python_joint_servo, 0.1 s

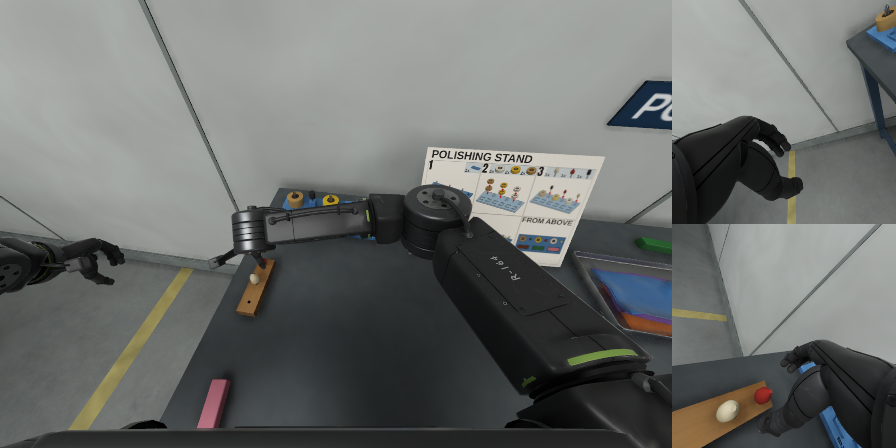R joints 81 -5 -96 89 45 -72 74, 454 198 91, 0 0 -100, 88 47 0, 66, tips 12 0 104, 20 79 105, 5 78 105, -9 33 56, -18 33 50. L joints 104 112 -106 128 60 -61 41, 373 471 142, 0 0 -100, -95 -32 0, 35, tips 12 -15 104, 20 -63 105, 5 -63 105, -8 -34 56, -18 -33 50. Torso joints 740. Base. Head 0 48. Camera 132 3 558, 67 0 -74, 0 -100 0
right.servo_j([1.411, -0.093, -1.673, 1.548, 0.790, -1.254, 1.295])
right.gripper.move(0.066)
right.move_thumb(0.012, 0.000, 0.104)
right.move_index(0.020, 0.079, 0.105)
right.move_middle(0.005, 0.078, 0.105)
right.move_ring(-0.009, 0.033, 0.056)
right.move_little(-0.018, 0.033, 0.050)
left.servo_j([1.813, 1.948, -1.856, 2.227, 1.055, -1.058, 0.720])
left.gripper.move(0.035)
left.move_thumb(0.012, -0.015, 0.104)
left.move_index(0.020, -0.063, 0.105)
left.move_middle(0.005, -0.063, 0.105)
left.move_ring(-0.008, -0.034, 0.056)
left.move_little(-0.018, -0.033, 0.050)
torso.move(0.740)
base.move(0.000, 0.000, 0.000)
head.move(-0.001, 0.838)

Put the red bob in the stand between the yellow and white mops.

right.servo_j([1.406, -0.094, -1.678, 1.544, 0.784, -1.249, 1.296])
right.gripper.move(0.059)
right.move_thumb(0.012, 0.005, 0.104)
right.move_index(0.020, 0.073, 0.105)
right.move_middle(0.005, 0.073, 0.105)
left.move_thumb(0.012, -0.016, 0.104)
left.move_index(0.020, -0.064, 0.105)
left.move_ring(-0.008, -0.034, 0.055)
